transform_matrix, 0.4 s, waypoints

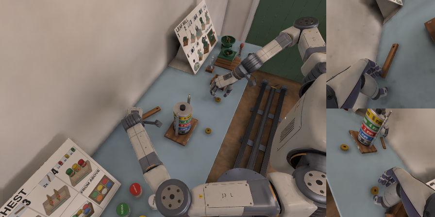R 404 -211 902, 0 0 -100, 87 50 0, 39, tips 15 20 124, 21 74 125, 4 75 125, -13 75 122, -27 77 109. L 706 129 873, 21 0 -98, -49 86 -11, 41, tips 15 -19 125, 21 -75 126, 3 -74 126, -12 -75 122, -28 -76 110. Base. Camera 311 505 1657, 33 -52 -79, -87 -50 -3
right matrix: -0.498 0.867 0.003 0.404 0.867 0.498 0.004 -0.211 0.002 0.005 -1.000 0.902; gripper: 0.039; thumb: 0.015 0.020 0.124; index: 0.021 0.074 0.125; middle: 0.004 0.075 0.125; ring: -0.013 0.075 0.122; little: -0.027 0.077 0.109
left matrix: -0.844 -0.495 0.207 0.706 -0.506 0.862 -0.003 0.129 -0.177 -0.107 -0.978 0.873; gripper: 0.041; thumb: 0.015 -0.019 0.125; index: 0.021 -0.075 0.126; middle: 0.003 -0.074 0.126; ring: -0.012 -0.075 0.122; little: -0.028 -0.076 0.110
base: 0.000 0.000 0.000

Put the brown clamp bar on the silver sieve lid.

right matrix: -0.498 0.867 0.003 0.404 0.867 0.498 0.005 -0.211 0.003 0.005 -1.000 0.901; gripper: 0.040; middle: 0.004 0.074 0.125; ring: -0.013 0.075 0.121; little: -0.028 0.078 0.109
left matrix: -0.843 -0.496 0.208 0.717 -0.507 0.862 0.000 0.128 -0.179 -0.106 -0.978 0.894; index: 0.021 -0.076 0.126; middle: 0.004 -0.074 0.126; little: -0.028 -0.076 0.109
